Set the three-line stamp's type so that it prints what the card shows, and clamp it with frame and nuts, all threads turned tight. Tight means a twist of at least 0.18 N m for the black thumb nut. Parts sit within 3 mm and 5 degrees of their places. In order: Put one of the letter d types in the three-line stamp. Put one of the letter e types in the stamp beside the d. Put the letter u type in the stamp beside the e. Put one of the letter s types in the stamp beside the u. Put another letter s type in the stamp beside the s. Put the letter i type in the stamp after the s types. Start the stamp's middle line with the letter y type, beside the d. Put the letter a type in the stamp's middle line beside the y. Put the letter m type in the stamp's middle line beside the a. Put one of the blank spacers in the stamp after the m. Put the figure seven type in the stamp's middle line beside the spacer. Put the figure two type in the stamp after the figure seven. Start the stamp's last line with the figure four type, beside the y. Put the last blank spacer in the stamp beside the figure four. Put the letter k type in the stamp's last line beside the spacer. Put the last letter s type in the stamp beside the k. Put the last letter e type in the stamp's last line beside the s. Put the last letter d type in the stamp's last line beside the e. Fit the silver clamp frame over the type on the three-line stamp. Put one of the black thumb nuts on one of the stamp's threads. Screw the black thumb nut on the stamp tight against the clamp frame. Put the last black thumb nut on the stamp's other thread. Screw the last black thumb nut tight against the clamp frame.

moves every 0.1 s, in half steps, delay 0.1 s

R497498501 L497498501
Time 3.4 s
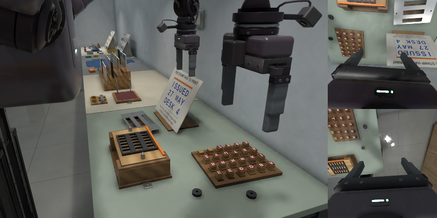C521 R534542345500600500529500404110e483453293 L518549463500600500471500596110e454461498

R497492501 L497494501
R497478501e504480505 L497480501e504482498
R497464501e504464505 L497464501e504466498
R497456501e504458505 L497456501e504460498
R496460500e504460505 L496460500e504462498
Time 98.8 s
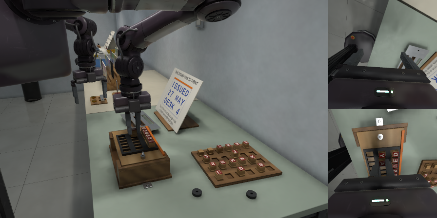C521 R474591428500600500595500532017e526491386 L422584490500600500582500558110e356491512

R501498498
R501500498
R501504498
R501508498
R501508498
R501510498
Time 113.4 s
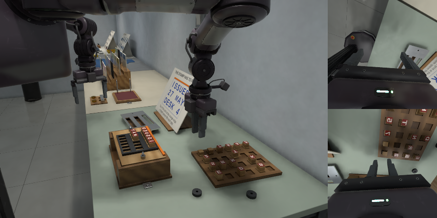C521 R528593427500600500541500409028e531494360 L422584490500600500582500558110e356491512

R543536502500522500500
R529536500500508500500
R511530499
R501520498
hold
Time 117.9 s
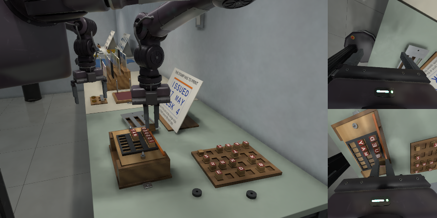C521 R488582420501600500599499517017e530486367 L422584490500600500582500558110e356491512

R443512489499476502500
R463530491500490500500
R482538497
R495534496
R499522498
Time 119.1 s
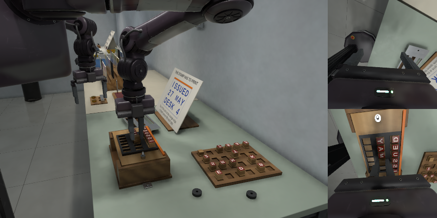C521 R477591419500600500595500532017e529492376 L422584490500600500582500558110e356491512

R498508499
R498508499
R499510498
R501510498
R501508498
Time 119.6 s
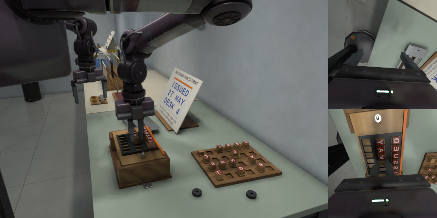C521 R477593419500600500595500532017e529493377 L422584490500600500582500558110e356491512

hold
hold
R501500498
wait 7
R499500498500500500511
hold
hold
hold
hold
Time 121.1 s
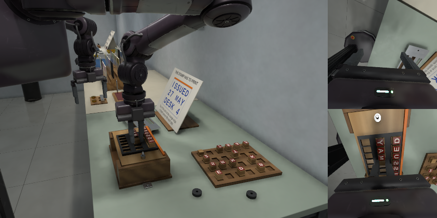C521 R477594419500600500595500532022e529494377 L422584490500600500582500558110e356491512

R501498498
R501496498
R501486498
R502474499
R511462499
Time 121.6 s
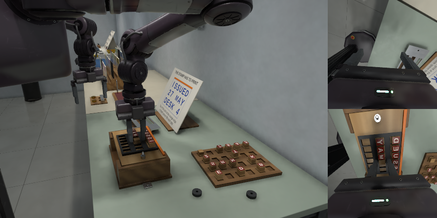C521 R477592419500600500595500532028e529493376 L422584490500600500582500558110e356491512

R527460502500508500500
R548472506500526500500
R568490510500544500500
R578502511500556500500
R580508511500560500500e503500468
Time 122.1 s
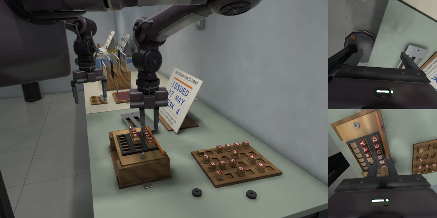C521 R490585421500600500600500508028e530489368 L422584490500600500582500558110e356491512

R580512511500562500500e502502473
R580512511500564500500e502506480
R580512511501564498500e501508482
R580512511501562498500e500510492
R580512511500562500500e500508500
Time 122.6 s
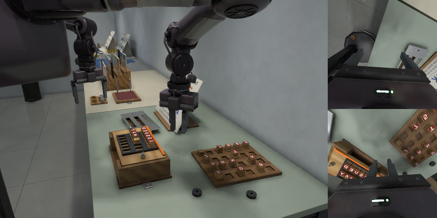C521 R512589425500600500586500450028e531490360 L422584490500600500582500558110e356491512

R580512513500564500500
R578512512501564498500
R576514512501560498500
R574518511502554499500
R566522509502544501500
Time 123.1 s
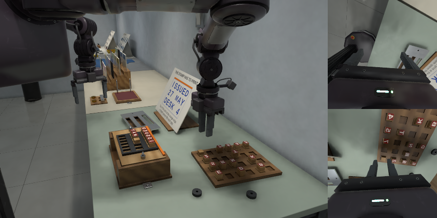C521 R535593429500600500543500410028e531493361 L422584490500600500582500558110e356491512

R550530506500526500500
R536536504501510498500
R518534501
R504522499
R497510497
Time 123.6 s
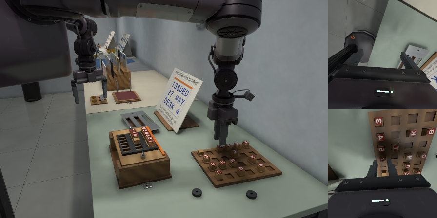C521 R545602430500600500527500404028e530498366 L422584490500600500582500558110e356491512

R497502497
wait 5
R498498499
hold
hold
R498500499
R498508499e499498512
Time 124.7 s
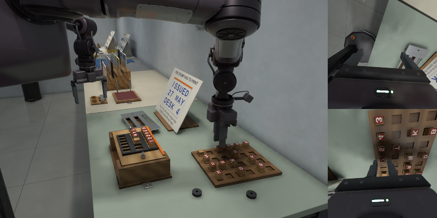C521 R545603431500600500527500404028e530499366 L422584490500600500582500558110e356491512

R499516498
R500522500
R499524498
R499518498
R499510498
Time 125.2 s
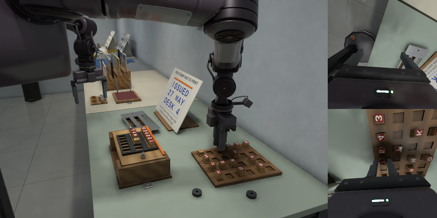C521 R545607431500600500527500404028e530501368 L422584490500600500582500558110e356491512

hold
hold
hold
R498498499500500500472
hold
hold
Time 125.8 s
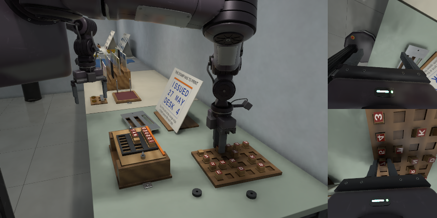C521 R545609431500600500527500404028e529501368 L422584490500600500582500558110e356491512

hold
hold
hold
R501492498
R501480498
R497462497
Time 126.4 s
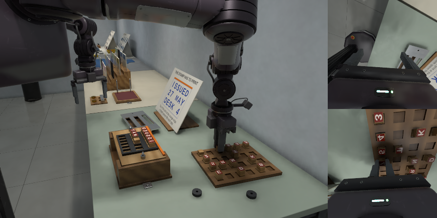C521 R545608431500600500527500404017e529501368 L422584490500600500582500558110e356491512

R489446495
R478440491500490500500
R462444489500474500500
R444456486498458499500e503470484
R430470482498446499500e502478486
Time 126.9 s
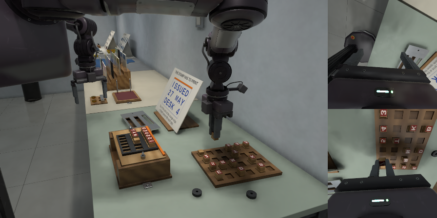C521 R539594429500600501540500408017e531495362 L422584490500600500582500558110e356491512

R425478480499442502500e501484488
R423482479499440502500e501486490
R423480479500440500500e502484494
R421482479500440500500
R422482481499440502500
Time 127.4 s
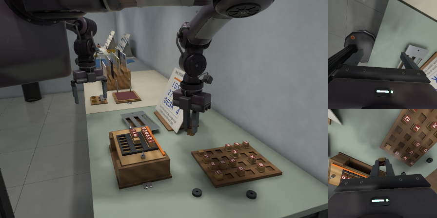C521 R518588424501600500583500444017e531489358 L422583490500600500582500558110e356491512

R421482479499440502500
R423480479500440500500
R423482479500440500500
R423484479500440500500e498488527
R425486480500442500500
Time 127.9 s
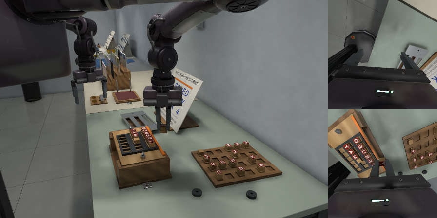C521 R496583419500600500600500500017e531487359 L422584490500600500582500558110e356491512

R428492483500452500500
R430504483499468502500
R446520484499482502500
R472536490
R489538495
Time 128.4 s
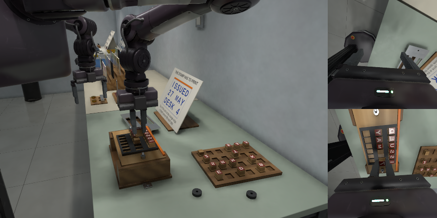C521 R479585414500600500594500533017e530488369 L422584490500600500582500558110e356491512

R497530497
R499518498
hold
R501500498
R501500498
hold
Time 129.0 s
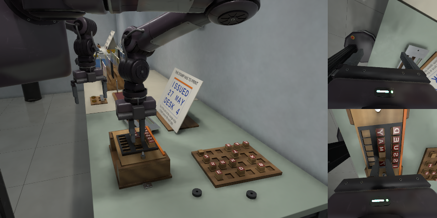C521 R479591414499600500595500532017e530493370 L422584490500600500582500558110e356491512

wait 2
R499500498
R501504498e500496508
R501508498e498498506 Le505500504
R499508498
R500508500
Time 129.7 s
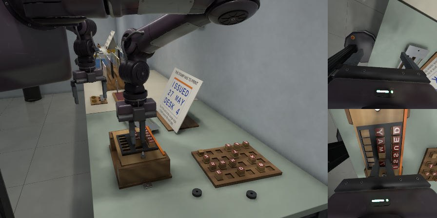C521 R479592414500600500595500532017e530493371 L422583490500600500582500558110e356492512

R501512498
R501508498
R501502498501500498500
hold
hold
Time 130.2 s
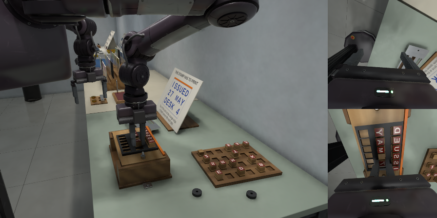C521 R479594414500600500595500532017e530494371 L422584490500600500582500558110e356491512

R501502498500500500511
hold
hold
hold
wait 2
R499492498
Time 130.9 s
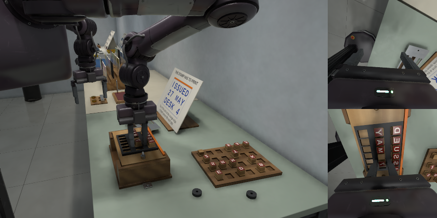C521 R479594414500600500595500532028e530494371 L422584490500600500582500558110e356491512

R499480498
R504468499
R513460498500504500500
R528464498500514500500
R544480498500532500500
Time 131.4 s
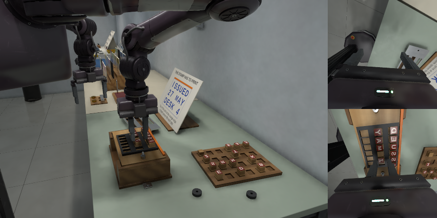C521 R480588415500600500595500531028e530490369 L422584490500600500582500558110e356491512

R556494500500548500500
R561504499500558500500
R561508497500562500500e501502463
R561510497500562500500e499500466
R561512499500562500500e500504473
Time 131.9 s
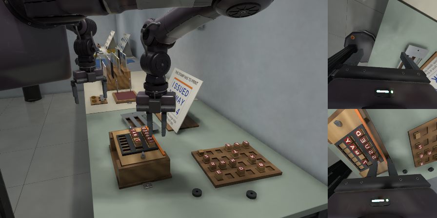C521 R495586415500600500599500486028e531489357 L422584490500600500582500558110e356491512

R561512499500562500500
R561512499501562498500
R561512499501562498500
R561512499500562500500
R558514501502562501500
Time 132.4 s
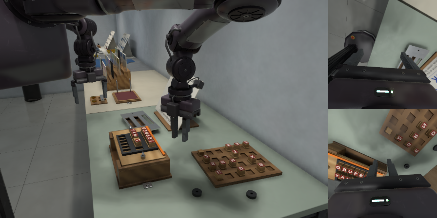C521 R513590415500600500574500432028e531491350 L422584490500600500582500558110e356490512

R556516500501558498500e501506498
R552518499501552498500e500504506
R548522500500540500500
R540534499500522500500
R526538497500508500500
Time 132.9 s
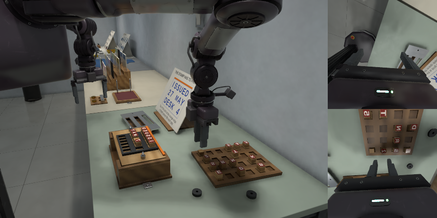C521 R528595415500600500531500405028e530494349 L422583490500600500582500558110e356490512

R511530499
R500518500
R498508499
hold
hold
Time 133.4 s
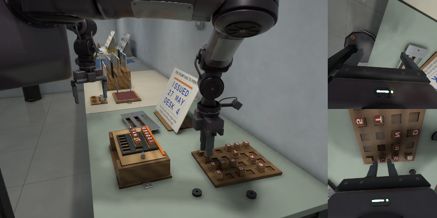C521 R532603415499600500527500404028e531497351 L422584490500600500582500558110e356491512

hold
hold
R499508498
R497518497
R497524497
R499524498
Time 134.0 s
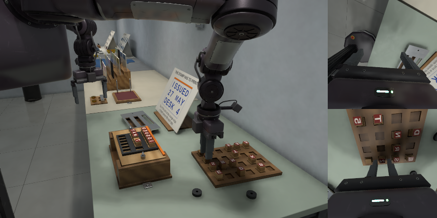C521 R532605415500600500527500404028e530498351 L422584490500600500582500558110e356491512

R499516498
R498510499
R498504499
hold
hold
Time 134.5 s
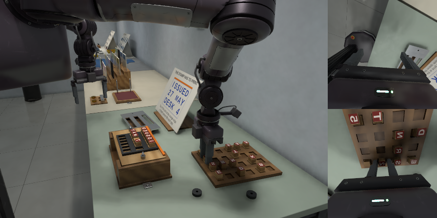C521 R532609415500600500527500404028e530500352 L422584490500600500582500558110e356491512

R498498499501500498472
hold
hold
hold
hold
hold
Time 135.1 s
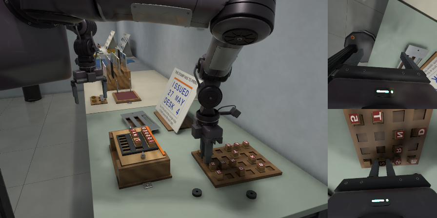C521 R531609415500600500527500404017e530500352 L422584490500600500582500558110e356491512

R499492498
R499478498
R494460498500498500500
R482440497500494500500e501472488
R470436495500480500500e501470490
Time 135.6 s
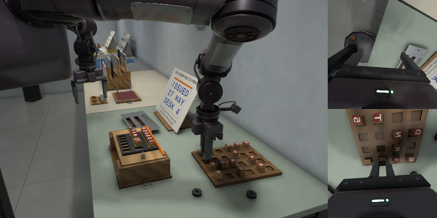C521 R531604415500600500528500404017e530498350 L422584490500600500582500558110e356491512

R456446493499458502500e500474492
R445460494499444502500
R442468493500438500500
R440474493500436500500
R438478492500436500500
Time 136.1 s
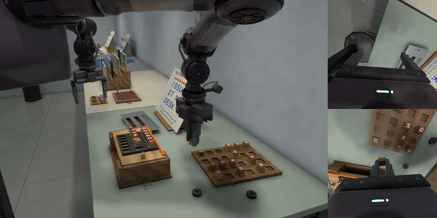C521 R519591414500600500564500423017e530491347 L422584490500600500582500558110e356491512

R436480491500436500500e501486517
R435480493500436500500
R435482493500436500500
R438482492500436500500
R438482492498438499500
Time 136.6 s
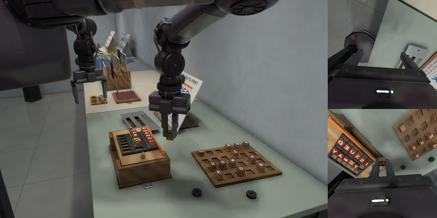C521 R502585412500600501597500474017e531488350 L422584490500600500582500558110e356491512

R438484492498438499500e501490540
R438490492499446502500e501490540 Le506500500
R438498492499458502500
R450514494500472500500
R468536495500488500500
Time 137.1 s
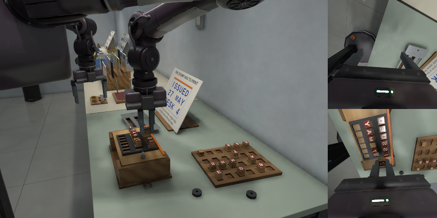C521 R485582410500600500596500527017e531487360 L422583490500600500582500558110e356491512

R484540497
R495532496
R499518498
R499508498
hold
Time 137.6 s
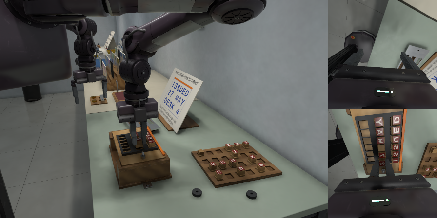C521 R480591410500600500595500532017e531492366 L422584490500600500582500558110e356491512

hold
hold
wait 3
R501502498
R501506498
R501508498
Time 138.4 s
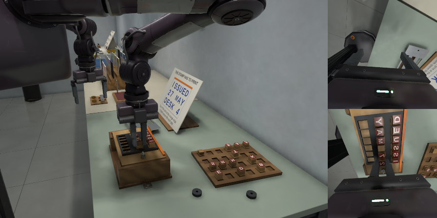C521 R480592410500600500595500532017e531493366 L422584490500600500582500558110e356491512

R500508500
R500510500
R501508498
R501504498
hold
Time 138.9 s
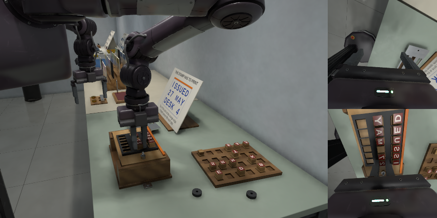C521 R480594410500600500595500532017e531494366 L422584490500600500582500558110e356491512

hold
R500502500500500500511
hold
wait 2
R501500498
hold
